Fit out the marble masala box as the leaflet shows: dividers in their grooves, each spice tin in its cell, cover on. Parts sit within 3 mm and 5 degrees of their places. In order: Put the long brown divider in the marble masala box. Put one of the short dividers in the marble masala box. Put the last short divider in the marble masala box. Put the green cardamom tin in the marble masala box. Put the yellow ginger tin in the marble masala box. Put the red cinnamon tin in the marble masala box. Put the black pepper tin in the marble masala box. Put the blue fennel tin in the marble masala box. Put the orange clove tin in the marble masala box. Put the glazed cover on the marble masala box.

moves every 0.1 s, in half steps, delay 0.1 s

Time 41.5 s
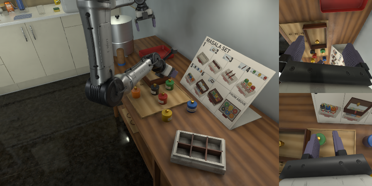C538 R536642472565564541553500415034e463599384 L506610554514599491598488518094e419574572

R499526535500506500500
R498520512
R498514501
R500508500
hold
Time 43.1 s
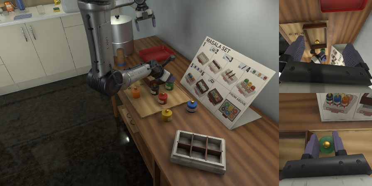C538 R537657478566564539551500414034e462600396 L506610554514599490598488518094e419574572

R500502500
R500500500500502500466
R500500500
hold
hold
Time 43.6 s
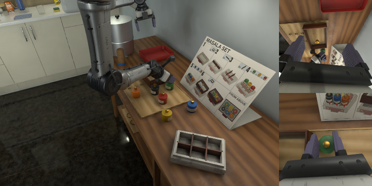C538 R537657478567564539550500414030e462600397 L506610554514599490598488518094e419574572

hold
hold
hold
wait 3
R500480500
R500458496
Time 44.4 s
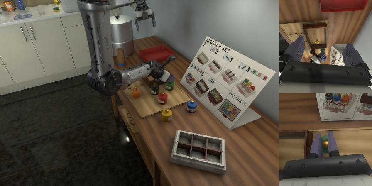C538 R537657478567564539550500414015e462600397 L506610554514599490598488518094e419574572

R507442469500504500500
R514440438500510500500e485494448
R520454410500514500500
R522470399499518498500
R525482391501520497500
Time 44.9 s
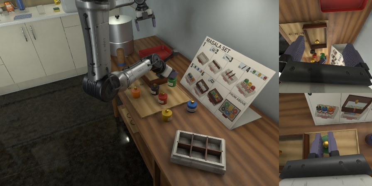C538 R539644466569564535545500411015e460599386 L506610554514599490598488518094e419574571

R524490389500520500500e481484441
R525494386500520500500
R526492388500520500500
R524494387500520500500
R524494387500520500500e488478449
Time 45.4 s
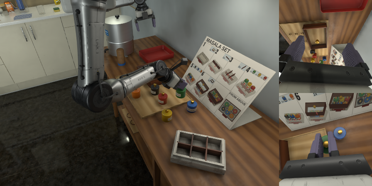C538 R546641436574564522528500404015e456594369 L506610554514599490598488518094e419574571

R524494389500520500500e488478453
R524494389499520498500e492476454
R524494387497520499500e494474453
R524494387498518501500e497474454
R522494390500518500500
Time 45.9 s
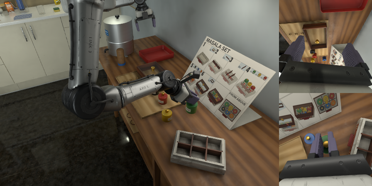C538 R552639406577563508510500400015e454587355 L506610554514599490598488518094e419574571

R524494389500520500500
R524494387500520500500
R524496387500520500500e504476466
R522502388498520501500e504480473
R520510393498518501500e508484477
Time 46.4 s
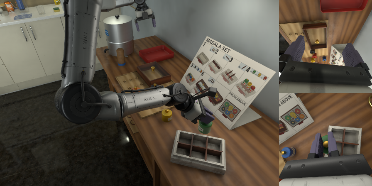C538 R559638375577564494492500400015e455580343 L506610554514599490598488518094e419574571

R518522411500516500500
R513532435500512500500
R506532467
R503524490
R500514500
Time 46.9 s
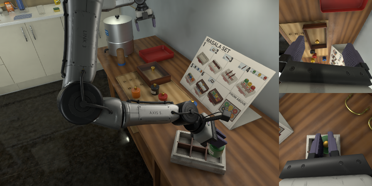C538 R563644354576564485480500402015e457579341 L506610554514599490598488518094e419574571

R500506500
hold
hold
hold
R498510501
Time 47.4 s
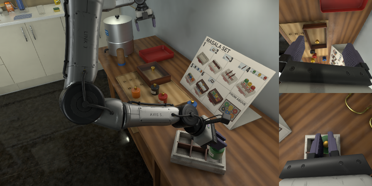C538 R563646354575564485480500402015e458580342 L506610554514599490598488518094e419574571

R498522501
R501532502
R501534502500502500500
R500532500
R500528500
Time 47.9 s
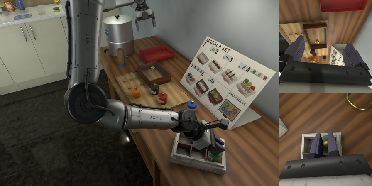C538 R563653355575564484480500402015e458583346 L506610554514599490598488518094e419574571

R500520500
R500512500500500500515
hold
hold
hold
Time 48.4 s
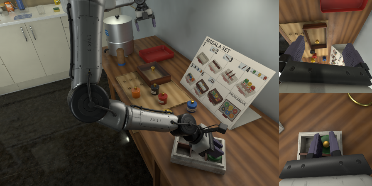C538 R563657354575564484480500402029e459585349 L506610554514599490598488518094e419574571

R500502500
hold
R500500500
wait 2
R500478500
R496454506500498500504
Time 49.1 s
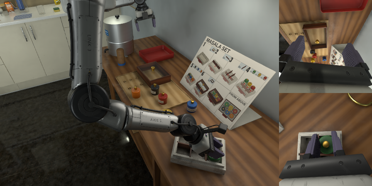C538 R563657354575564484479500402030e459585349 L506610554514599490598488518094e419574571

R480444532500494500500e471480477
R462450561501492502500
R449464583501488502500
R445476589500486500500
R443486590500486500500
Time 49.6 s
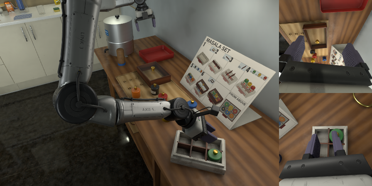C538 R554644368576565490487500401034e449580345 L506610554514599490598488518094e419574572

R442492592501486502500e456508531
R444494591501486502500
R444496591501488502500
R442496592499488503500
R442500592501486502500
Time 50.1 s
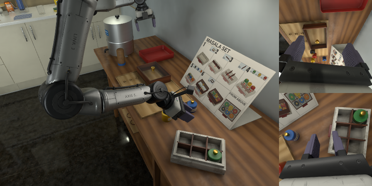C538 R539642393575566499499500400034e438582354 L506610554514599490598488518094e419574571

R443504590500486500500e462508545
R446512586500486500500e464508549
R456522572501488502500e473508545
R470530549501492502500e484508536
R484526524e492508523
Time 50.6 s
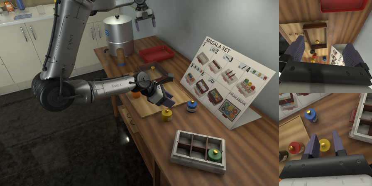C538 R526644413574567507510500400034e431584364 L506610554514599490598488518094e419574571

R495520509e498504512
R498512501
R500506500
hold
hold
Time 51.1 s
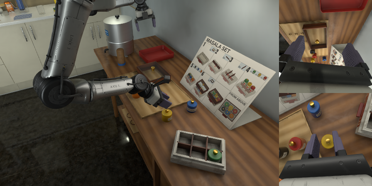C538 R524649417574567508511500401034e430585367 L506610554514599490598488518094e419574571

hold
R507518501
R513534501
R513540501
R506538500
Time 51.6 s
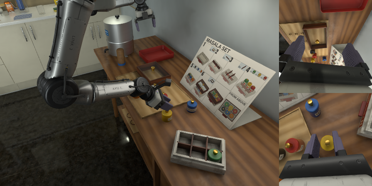C538 R526655417574567508511500401034e432587370 L506610554514599490598488518094e419574571

R502528499
R500516500
R500508500
hold
R500502500
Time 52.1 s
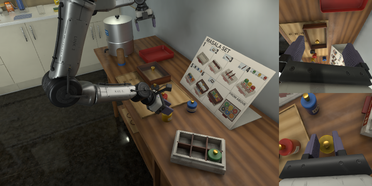C538 R526659417574567508511500401034e433588372 L506610554514599490598488518094e419574571

R500500500500500500466
R500500500
hold
hold
hold
hold
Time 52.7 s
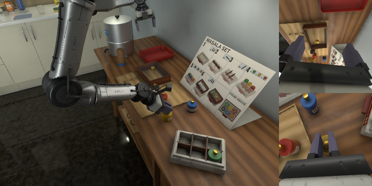C538 R526660417574567508511500401015e433589372 L506610554514599490598488518094e419574571

hold
hold
R500480500
R501458493
R514444464500506500500
R528442435500510500500
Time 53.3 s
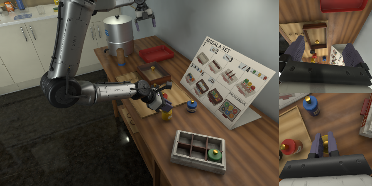C538 R526654415574567508511500401015e433586367 L506610554514599490598488518094e419574571

R537450416500514500500e510480444
R540464406500516500500
R538474403500518500500
R541478397499518498500
R543482397499518498500
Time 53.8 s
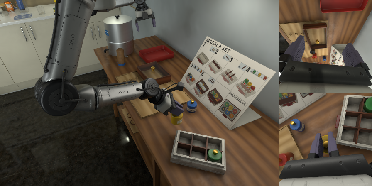C538 R535644394574567499498500400015e437582354 L506610554514599490598488518094e419574571

R541484399500516500500e524482458
R543490399500516500500
R540498400498518501500
R532512418498514501500
R523526444500510500500
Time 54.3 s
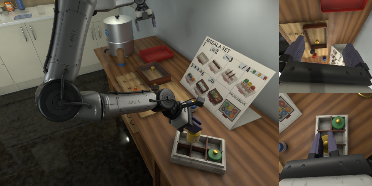C538 R546640367573567487482500402015e444577343 L506610554514599490598488518094e419574571

R512528471
R503522492
R500512500
R498506501
hold
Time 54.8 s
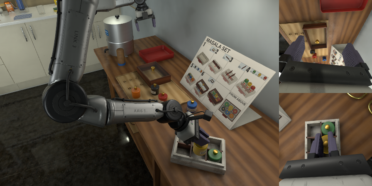C538 R550646359573567484478500402015e447578343 L506610554514599490598488518094e419574572

R500502500
hold
hold
R498490501
R498482501
